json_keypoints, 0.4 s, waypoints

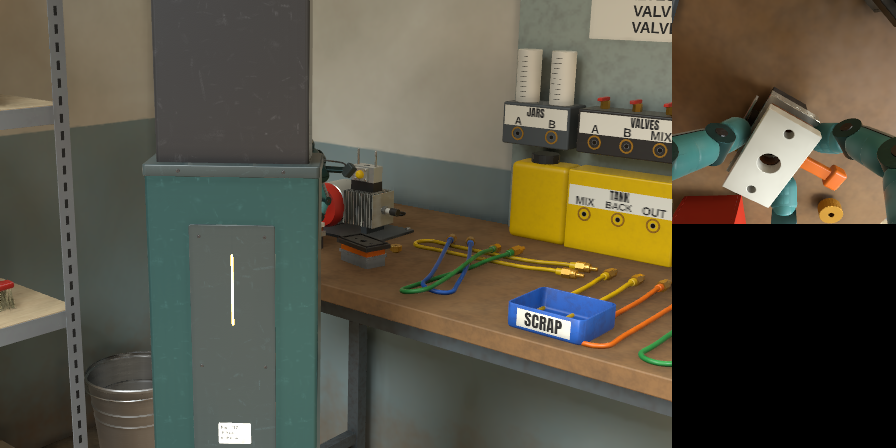R 415 -62 42, 0 0 -100, -75 66 0, 41, tips 0 -34 152, 23 13 150, -23 13 151. Base. Camera -1410 -169 505, 97 2 -24, 3 -100 1
{"arm": {"points": [415.2, -61.4, 162.0, 438.2, -81.8, 42.0, 391.9, -41.3, 42.0], "thumb": [0.0, -34.2, 152.4], "index": [23.3, 13.4, 150.4], "middle": [-22.6, 13.0, 150.5]}, "base": [0.0, 0.0, 0.000]}

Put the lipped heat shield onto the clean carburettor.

{"arm": {"points": [421.9, -67.3, 231.8, 439.7, -82.6, 111.8, 404.1, -52.0, 111.8], "thumb": [0.0, -21.3, 148.2], "index": [20.3, 5.4, 148.7], "middle": [-18.7, 5.1, 148.7]}, "base": [-0.1, 0.0, 0.000]}
